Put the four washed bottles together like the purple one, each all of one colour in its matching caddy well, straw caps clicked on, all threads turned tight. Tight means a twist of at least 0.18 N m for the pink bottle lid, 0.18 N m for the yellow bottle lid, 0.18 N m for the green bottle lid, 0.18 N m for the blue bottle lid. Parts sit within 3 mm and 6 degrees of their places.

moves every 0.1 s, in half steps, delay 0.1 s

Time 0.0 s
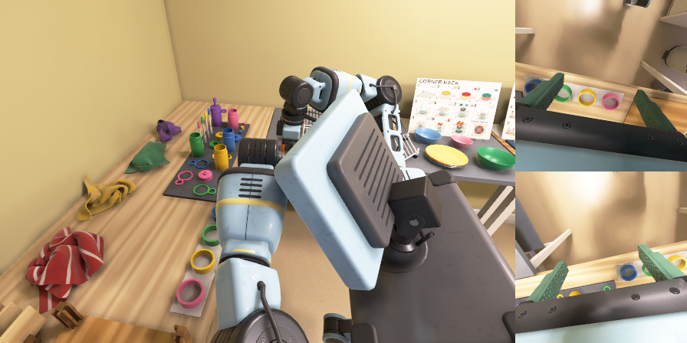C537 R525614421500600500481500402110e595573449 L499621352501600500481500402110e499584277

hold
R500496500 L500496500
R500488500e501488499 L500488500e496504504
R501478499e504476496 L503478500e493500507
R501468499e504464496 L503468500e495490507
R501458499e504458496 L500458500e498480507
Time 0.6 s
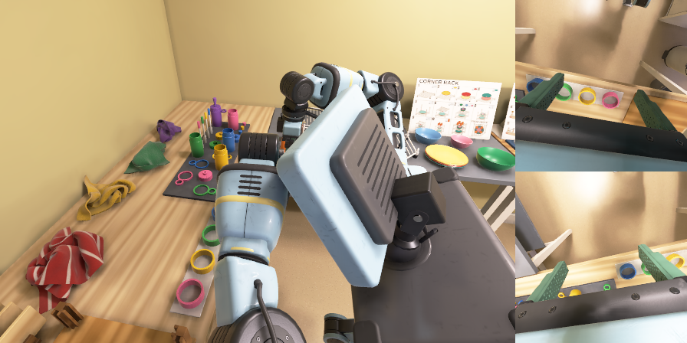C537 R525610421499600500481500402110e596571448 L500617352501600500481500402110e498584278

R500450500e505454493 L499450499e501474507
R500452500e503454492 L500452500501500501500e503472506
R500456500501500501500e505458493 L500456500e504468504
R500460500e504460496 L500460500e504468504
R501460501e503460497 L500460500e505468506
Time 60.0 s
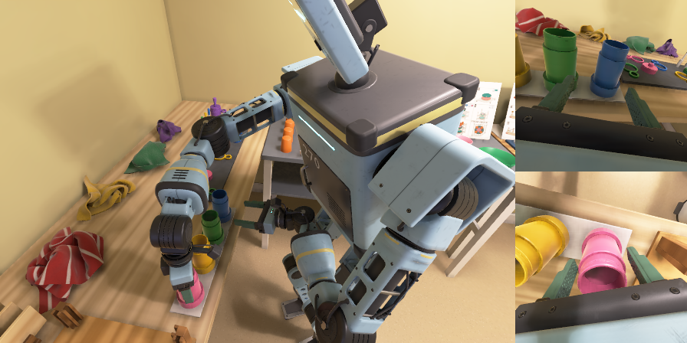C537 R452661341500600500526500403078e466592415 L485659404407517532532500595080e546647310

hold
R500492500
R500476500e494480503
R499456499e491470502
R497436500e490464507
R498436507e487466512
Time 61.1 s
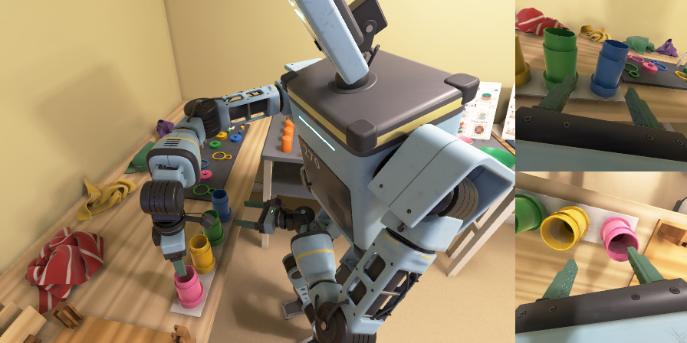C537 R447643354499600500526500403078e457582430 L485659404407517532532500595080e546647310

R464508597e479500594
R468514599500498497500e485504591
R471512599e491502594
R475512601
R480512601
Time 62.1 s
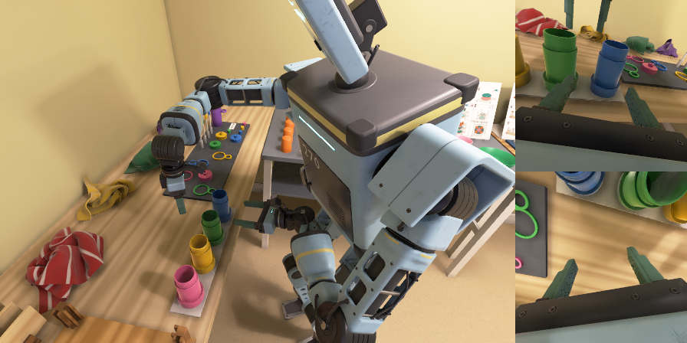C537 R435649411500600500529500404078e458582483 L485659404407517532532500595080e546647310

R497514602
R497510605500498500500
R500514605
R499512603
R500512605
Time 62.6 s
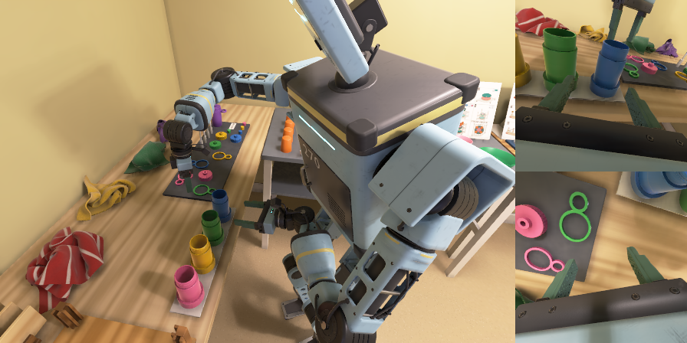C537 R435653437500600500530500405078e468582502 L485659404407517532532500595080e546647310

R500512605501498499500
R500512602
R500512602
R499512606500500500500
R499512603
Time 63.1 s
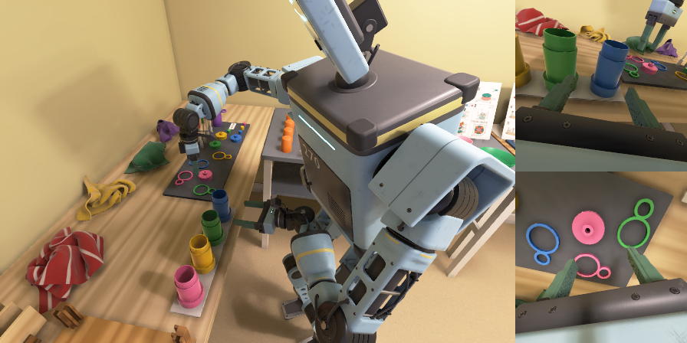C537 R435656466500600500531500405078e483581519 L485659404407517532532500595080e546647310

R500512599500498500500
R499510595
R500508575
R499506552
R500504530
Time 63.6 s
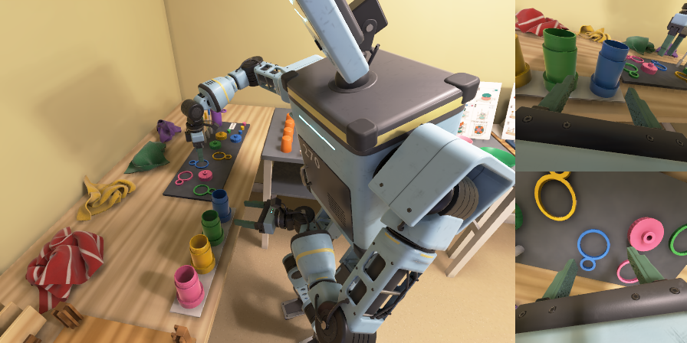C537 R435659492500600500532499405078e497578529 L485659404407517532532500595080e546647310

hold
hold
hold
hold
R500516500 L491500508
R499534499 L481502517
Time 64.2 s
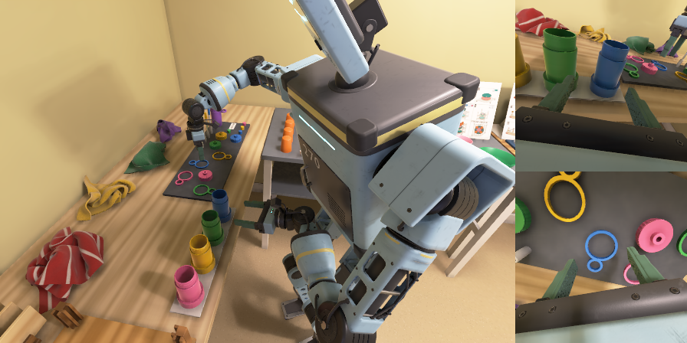C537 R435659493500600500532500405078e497578529 L485659404407517532532500595080e546647310

R500548500 L470504527
R500552500 L461504532
R500542500 L457502530
R501530499e489502494 L455502527
R500516500 L452500522
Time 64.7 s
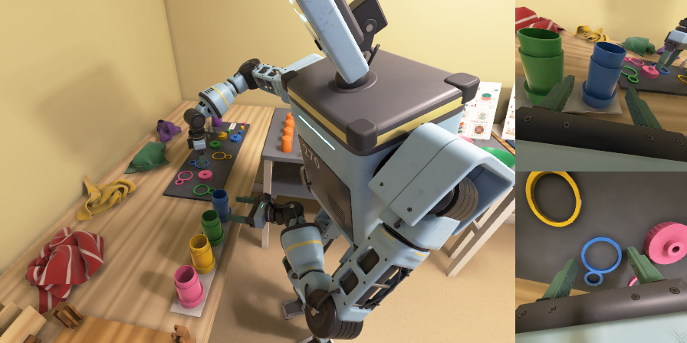C537 R435672493501600500532500405078e494581526 L475660412407517532532500595080e539646319

L451498517
L464500514
L475500509
L487500504
L496500501
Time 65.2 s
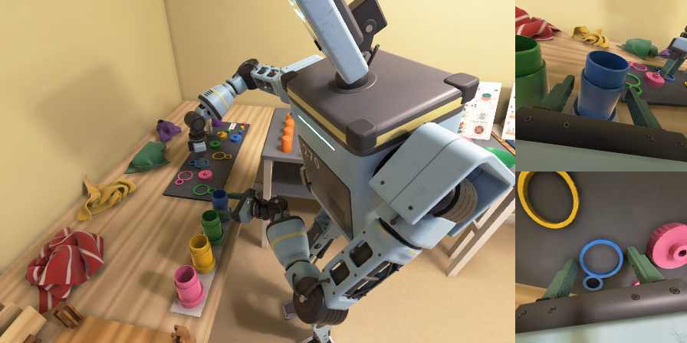C537 R435673493500600500532500405078e493581526 L465660416407517532532500595080e535645323

hold
R500500500500500500480 L500500500500500500470
hold
hold
hold
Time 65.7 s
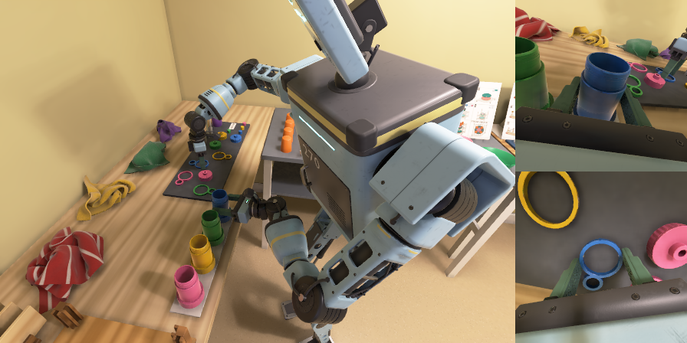C537 R435673493500600500532500405063e493581526 L464660416407517532532500595058e535645323

hold
R500500500500500500493
R500500500500500500504
L500500500500500500490
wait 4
R500488500500494500500
R501476499500484500500
R502466496500464500500
R503460492500446500500
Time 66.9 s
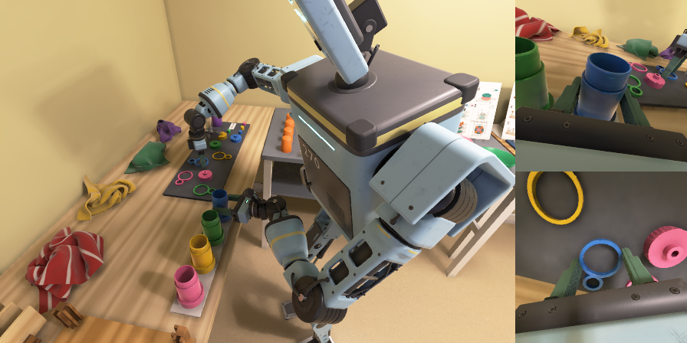C537 R435668493500600500545500411062e495580527 L465660416407517532532500595057e535645323

R507458481500434500500
R511456471500426500500
R516456461500424500500
R520460450500424500500
R523462439500424500500
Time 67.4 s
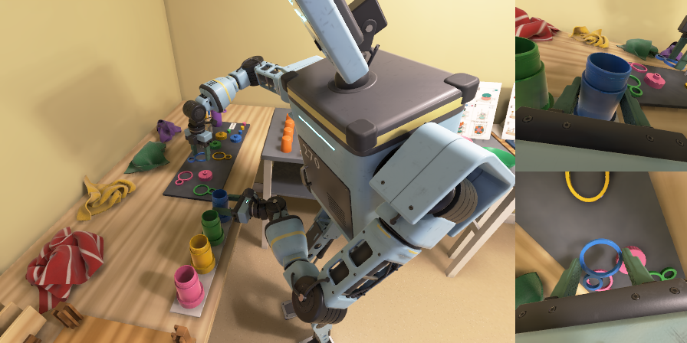C537 R438656484500600500592500461062e496578528 L465660416407517532532500595057e535645323

R528464429500426500500
R530466419500426500500
R534468413500426500500e466494480
R534474413499432499500
R533478417499438499500
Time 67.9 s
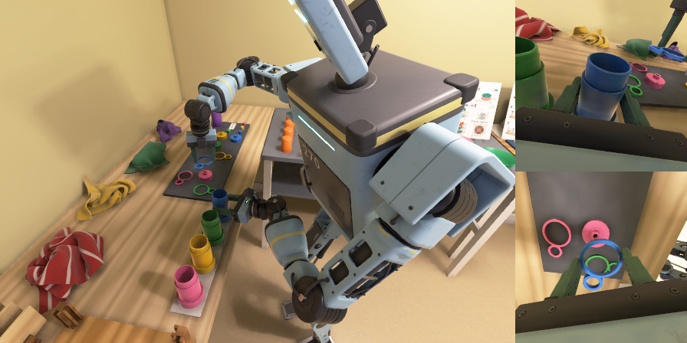C537 R446648464499600500597500523062e491578525 L465660416407517532532500595057e535645323

R532482422500442500500
R531482424500444500500
R534482415500442500500
R538482407499440499500
R536484406499436499500e440496433
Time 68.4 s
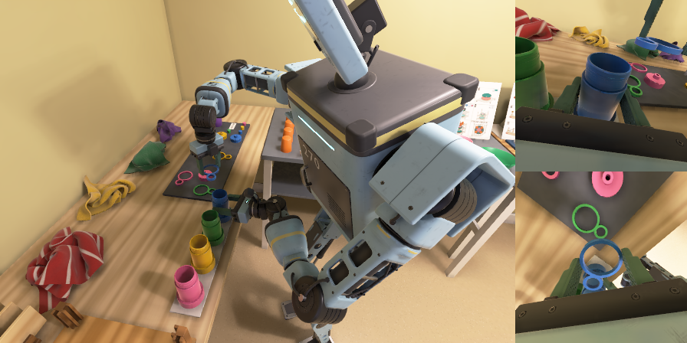C537 R456642438500600500564500577062e475578512 L465660416407517532532500595057e535645323

R535486410500430500500e441494429
R531492421500426500500e450498432
R528500435499424499500e461502438
R520504450497426500500
R513508464499430501500
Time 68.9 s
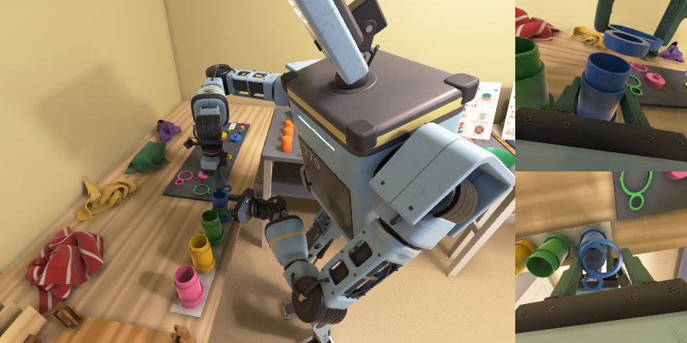C537 R464640419500600500506500600062e464578496 L464660416407517532532500595057e535645323

R508510479500440500500
R505510490500456500500
R501512499499474499500
R500514500500490500500
R499510501499498501500
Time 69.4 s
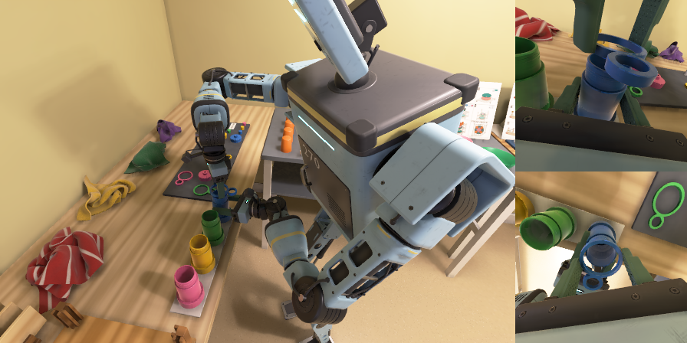C537 R465644415500600500464500593062e461580491 L465660416407517532532500595057e535645323

R500502500
R500500500500500500500
R500500500
hold
R500506500
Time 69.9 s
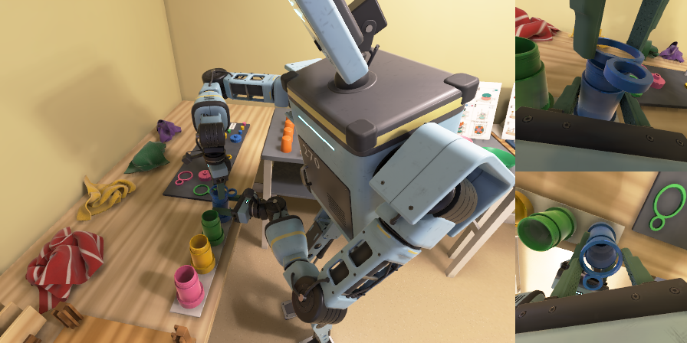C537 R465644415500600500464500593062e461580491 L464660416407517532532499595057e535645323

R500510500
R500512500
R500512500
R500518500
R501524499
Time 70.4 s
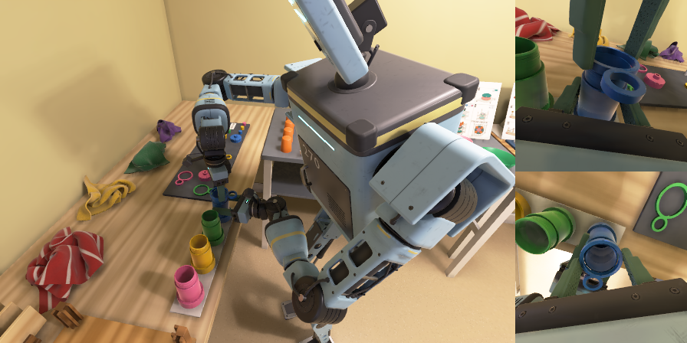C537 R465648415500600500464500593062e461582491 L465660416407517532532500595057e535645323

R501524499
R500520500
R500510500
hold
R500502500
hold
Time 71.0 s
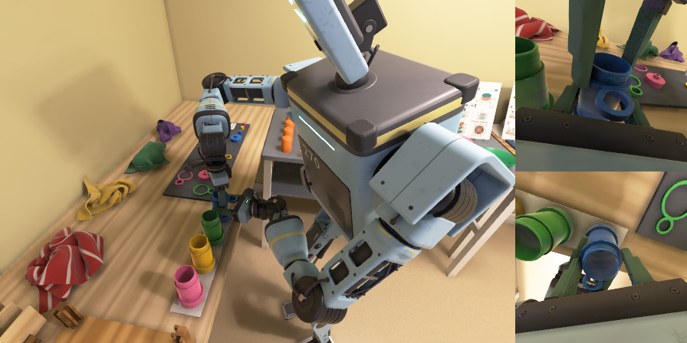C537 R465652415500600500464500593062e461584490 L465660416407517532532500595057e535645323

R500502500500500500516
hold
hold
hold
R500498500
R500484500e499486501
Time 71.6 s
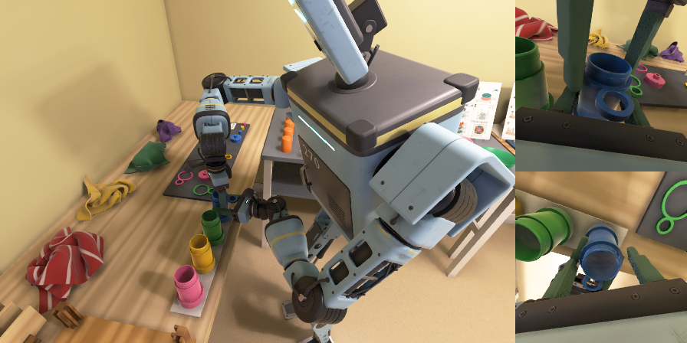C537 R465652415500600500464500593078e461584490 L465660416407517532532500595057e535645323

R500470500e498478504
R500466503500504500500
R497468511500508500500
R490476536500512500500
R483484561500516500500
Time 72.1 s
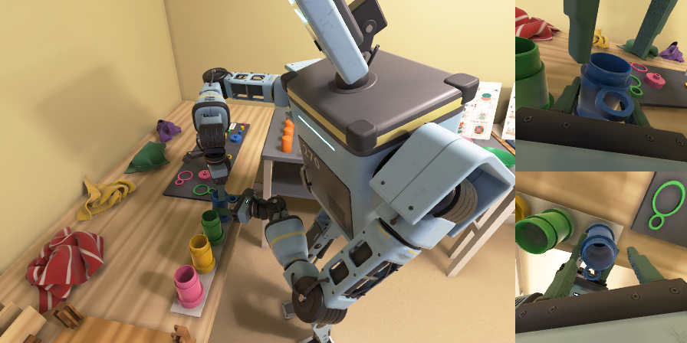C537 R465645417500600500468500595078e462580492 L464660416407517532532499595057e535645323

R479494584500516500500
R475504595501516499500
R478510598501518499500
R482512600500520500496
R488512600500520500500
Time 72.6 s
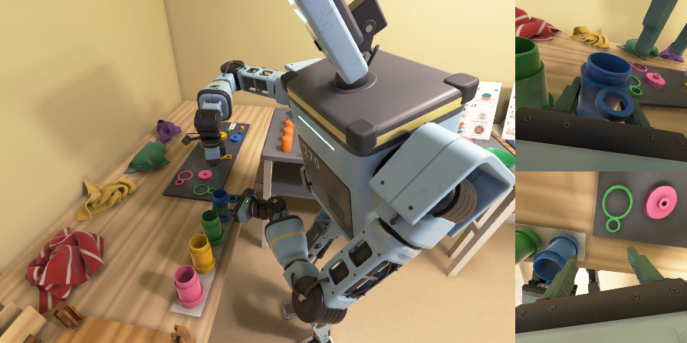C537 R459645444500600500486500599078e480578517 L464660416407517532532499595057e535645323

R493512600500520500500
R499512600501520501500
R503514602501518501500
R506512602500516500500
R509512602501516499500
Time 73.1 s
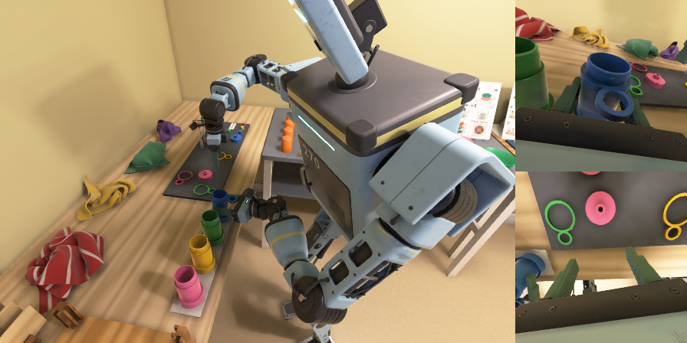C537 R458648470500600500502500600074e499577530 L464660416407517532532499595057e535645323

R510512598501516499500e579490528
R515514600500514500500e580496523 Le496498501
R516512599501514501500
R515512600501516501500
R517516600501518499500
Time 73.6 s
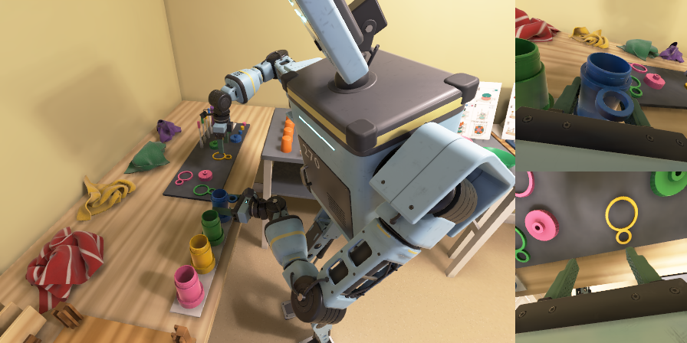C537 R463652500500600500518500598074e525573538 L465660416407517532532500595057e534644323

R517512600500518500500e558496504
R517512600500518500500e551500503
R517512600500518500500e541498501
R516512601501518501500e533496500
R517514600501516499500e524498500
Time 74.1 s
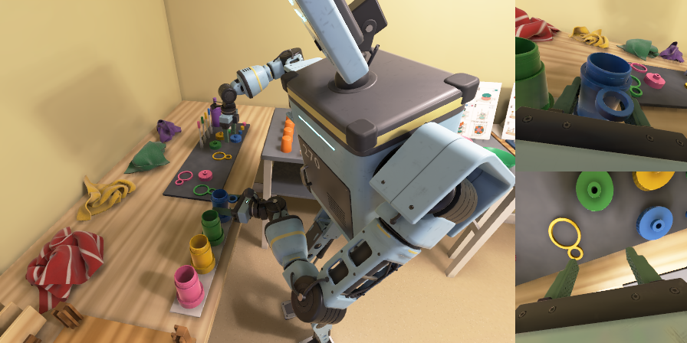C537 R468656529500600499535501594074e538572539 L465660416407517532532500595057e534644323

R516512593501516499500e516500499
R515512583501514499500e510502499
R509506561501510501500e507502499
R505504539501508501500e507502499
R503502519
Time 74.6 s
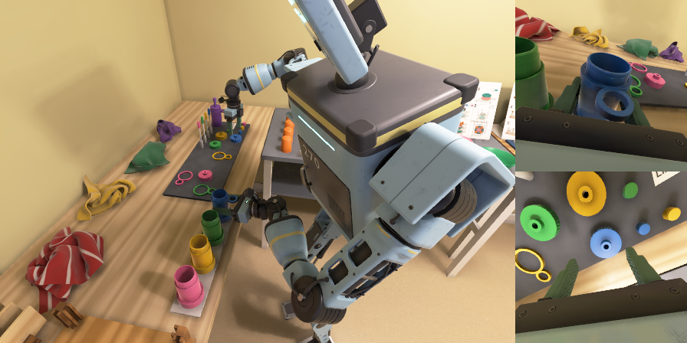C537 R471658547500600500545500589074e541573539 L465660416407517532532500595057e534645323

hold
hold
hold
R500516500
R499536501
R499550501500502500500
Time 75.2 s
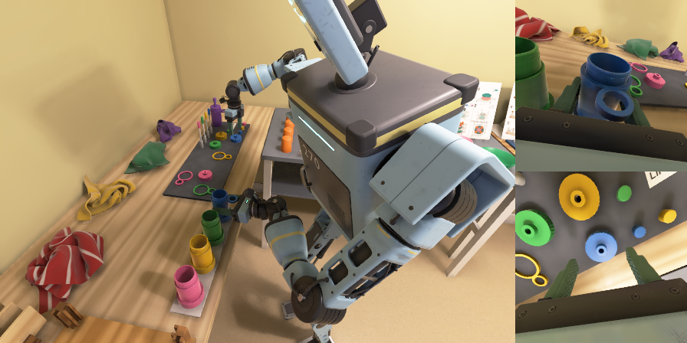C537 R471662549500600500546500589074e539573539 L465660416407517532532500595057e534645323

R500554500
R501546501500500500500
R501530501
R500514500
R500504500
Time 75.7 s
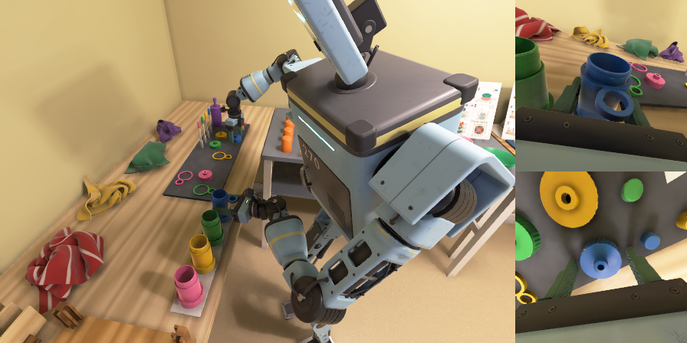C537 R471672549500600500547500588074e534575539 L465660416407517532532500595057e534645323

hold
R500500500500500500480
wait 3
R500500500500500500492
hold
hold
R500492500500498500500
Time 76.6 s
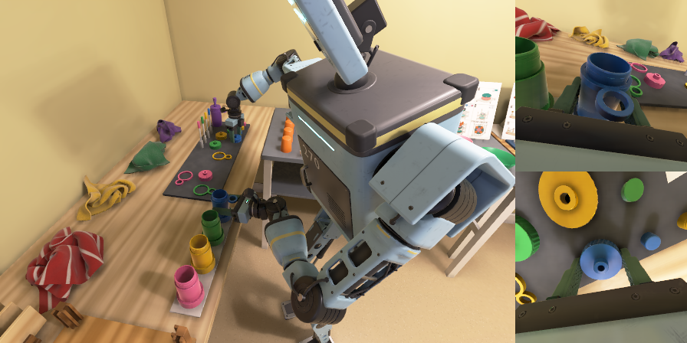C537 R471672549500600500547500588059e534575539 L465660416407517532532500595057e534645323

R499484499500496500500
R499480493500486500500
R497480484500476500500e511502501
R492476461500468500500
R489470437500462500500
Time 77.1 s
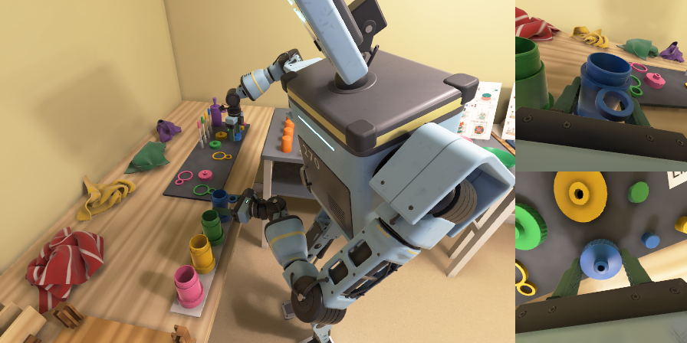C537 R471668547500600500537500593059e536574539 L464660416407517532532500595057e534644323

R485468417500462500500
R481468404499466499500
R480472400499470499500e482502500
R480474400500472500500e472508498
R480476400499474501500e466506498
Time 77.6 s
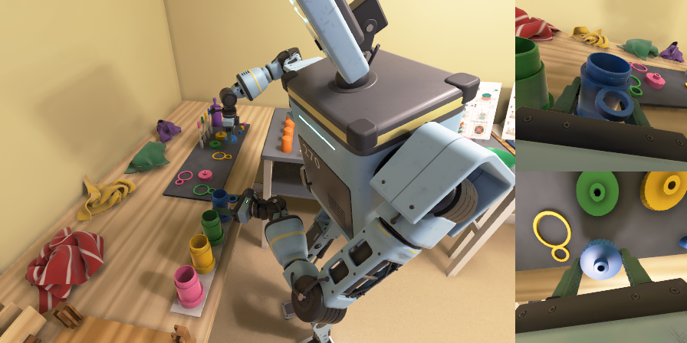C537 R466660525500600500505500600059e534573539 L465660416407517532532499595057e534644323

R481478398497474500500e453504496
R481476398499470499500e446508494
R484478399500468500500
R484478399500466500500
R487476399499464499500
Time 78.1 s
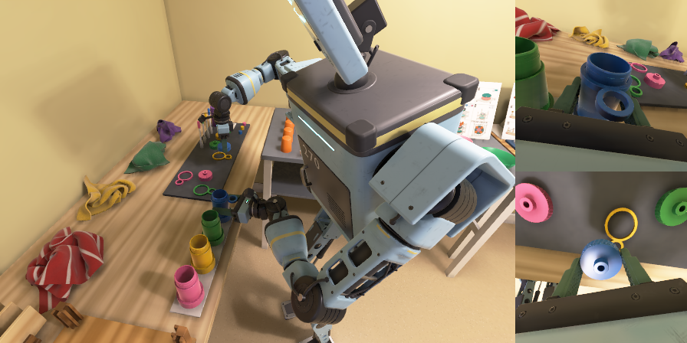C537 R461653494500600500474500597059e517575536 L465660416407517532532499595057e534645323

R491478400499464499500
R494478398499464501500
R498478397499462501500
R500478398500462500500
R503476398500460500500e415498453
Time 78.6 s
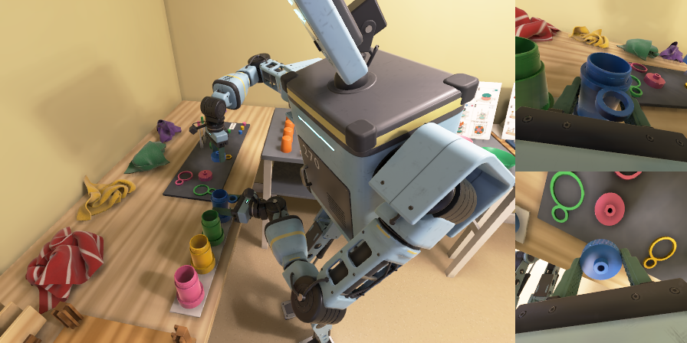C537 R459647465500600500442500581059e496577528 L465660416407517532532500595057e534645323

R508478398499458499500
R512478403499462499500
R517480402500464500500
R519482402500468500500
R521486401499468499500
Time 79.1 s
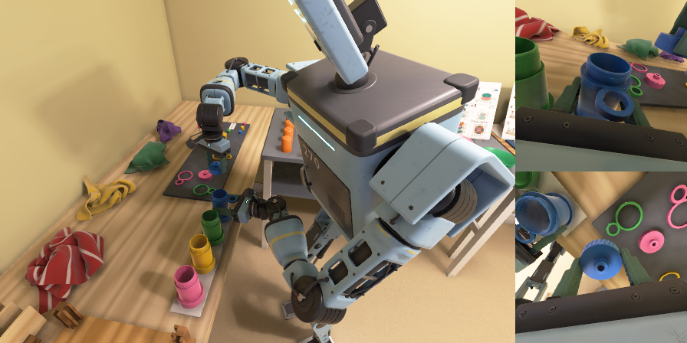C537 R462641437500600500416500554059e473576510 L464660416407517532532500595057e534645323

R518494409499466499500e439496417
R515504424499462501500
R510512451499466501500
R506516476500476500500
R502516493499486499500
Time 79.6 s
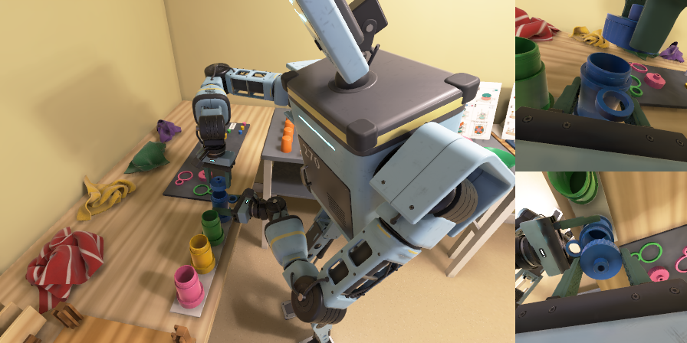C537 R466641418500600500404500527059e463577494 L464660416407517532532499595057e534644323

R501516499
R500510500499498501500
hold
hold
R499502493
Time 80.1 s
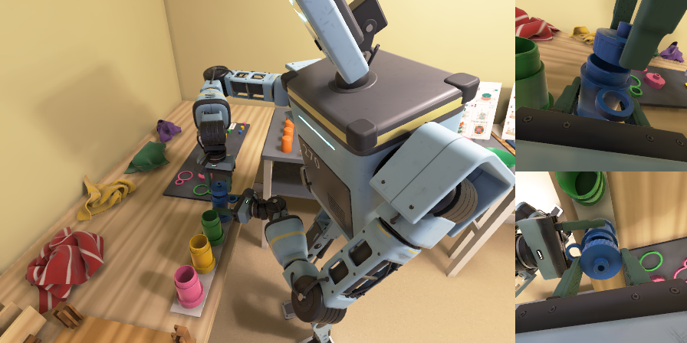C537 R466644417500600500402500521059e462578493 L465660416407517532532499595057e534644323

R498506486
R499510487
R499510496
R500510500
R501510501
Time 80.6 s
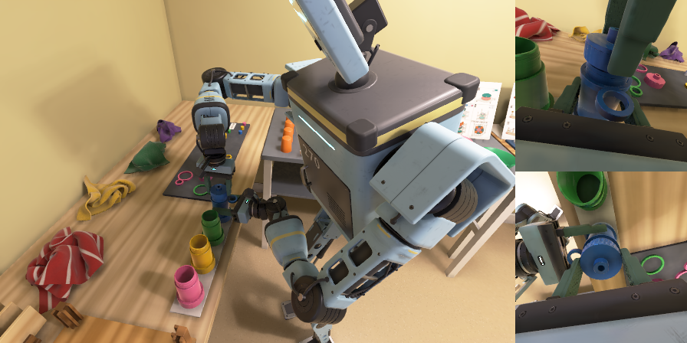C537 R466646415500600500402500521059e461579491 L464660416407517532532499595057e534644323

R500512500
R500514500
hold
R500502500
hold
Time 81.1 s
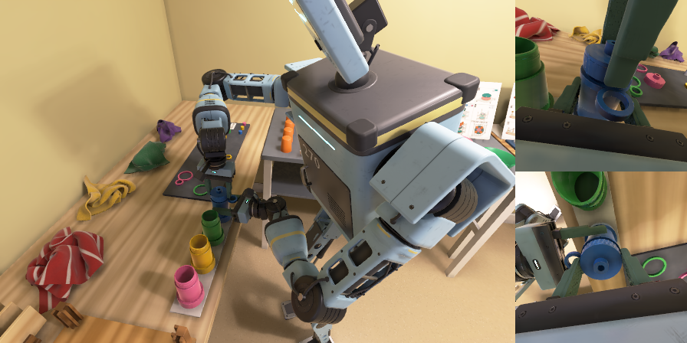C537 R466648415500600500402500521059e461581490 L465660416407517532532500595057e534644323

hold
R500502500501518499500
R500502500501538499500
R500502500500564500500e500502500
R500502500499586499500
R500502500499602499500
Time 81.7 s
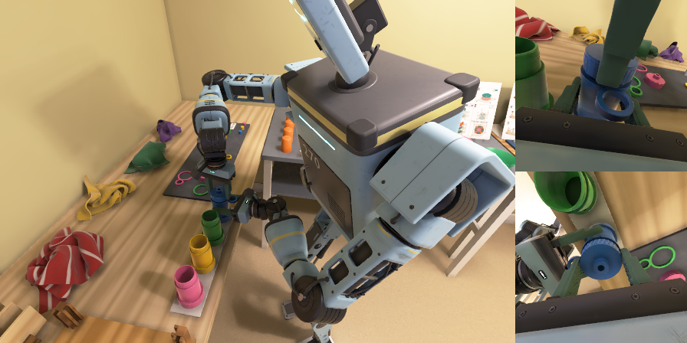C537 R466648415500600500416500555059e461582491 L465660416407517532532500595057e534644323

R500502500501608499500
R500502500501608499500e500506500
R500502500499612499500
R500502500499612499500
R500502500500610500500
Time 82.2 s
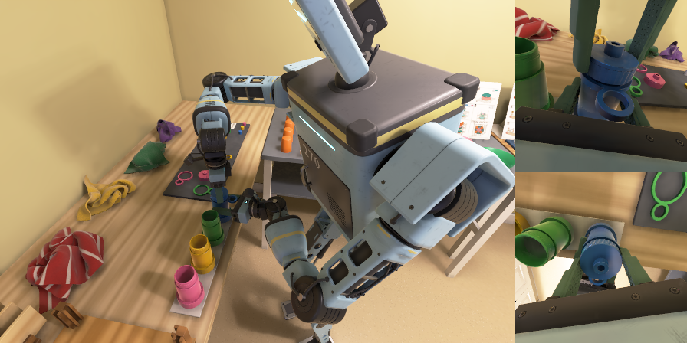C537 R466649415500600500504500600059e462585491 L465660416407518532532500595057e534644323

R500502500500610500500e501506501
R500502500499610499500
R500502500499608499500
R500502500500610500500
R500502500501610499500e501508501
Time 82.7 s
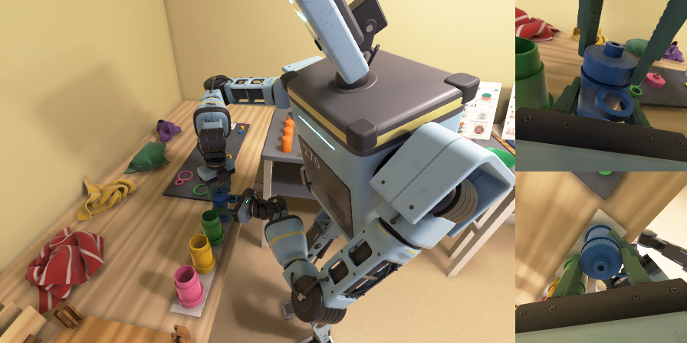C537 R466649415500600500584500555059e462587491 L465660416407517532532500595057e534644323

R500502500500610497500
R500502500499610499500
R500502500500610500500
R500502500500610497500e501508501
R500502500499610499500
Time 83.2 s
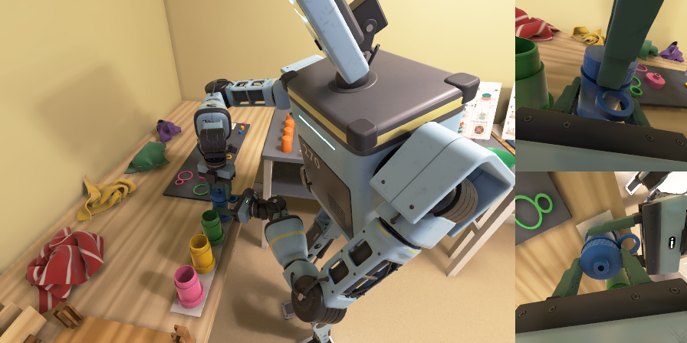C537 R466649415500600500589500455059e463590491 L465660416407517532532500595057e534644323

R500502500499610499500
R500502500499610499500
R500502500499610499500e503508500
R501502499499610499500
R501502499499610499500
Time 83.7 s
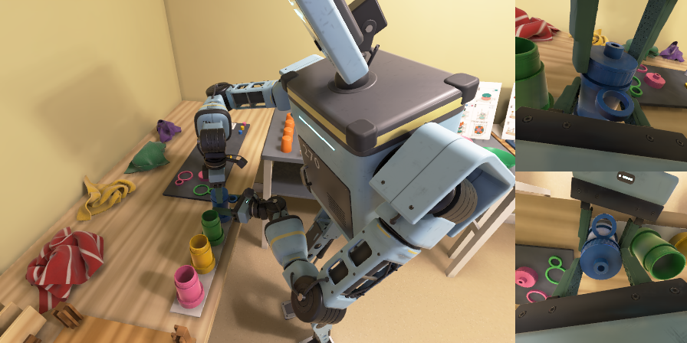C537 R466649415500600500505500400059e464593491 L465660416407518532532500595057e534644323

R499500499499608499500
R499500499499604499500e504510502
R499500499499592499500
R501500499500570500500
R501500499500544500500
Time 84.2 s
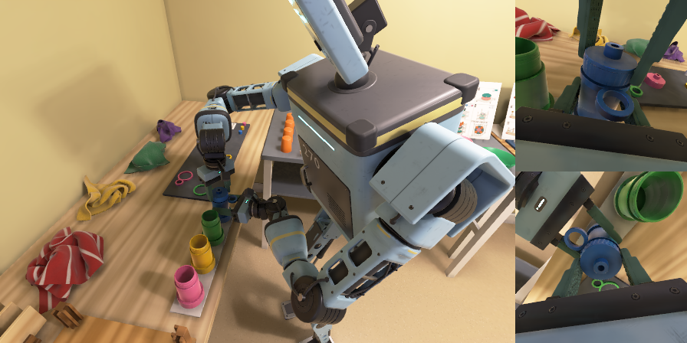C537 R465649415500600500416500447059e465597491 L464660416407518532532500595057e534644323

R500500500499522501500
hold
hold
hold
R499500499500500500515
hold
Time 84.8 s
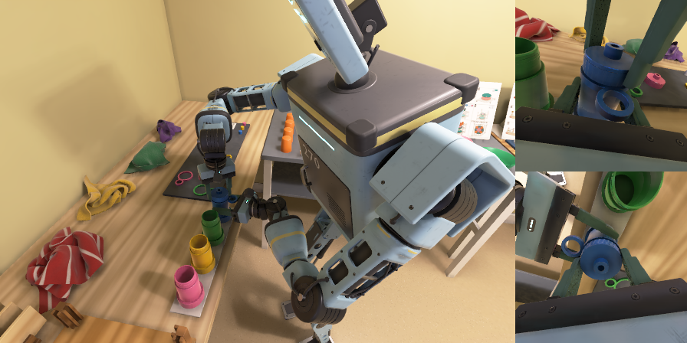C537 R466649415500600500409500459059e465597492 L464660416407517532532500595057e534644323

hold
hold
R501500501500492500500
R501500501500476500500
R500500500500452500500
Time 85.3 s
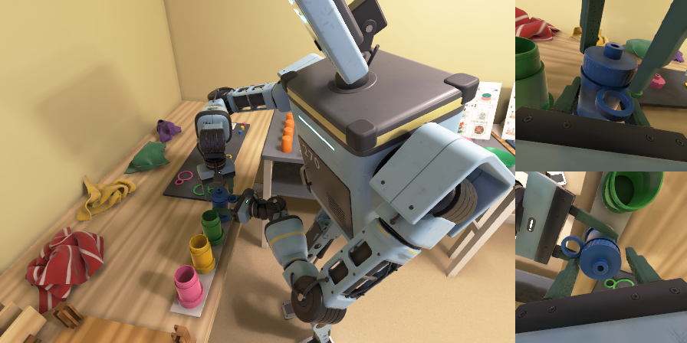C537 R466649415500600500411500455074e465597492 L465660416407517532532500595057e534644323

R500500500500426500500e496486501
R500502500500408500500
R500500500500398500500
R501500499500394500500
R500500500499392501500e496484501
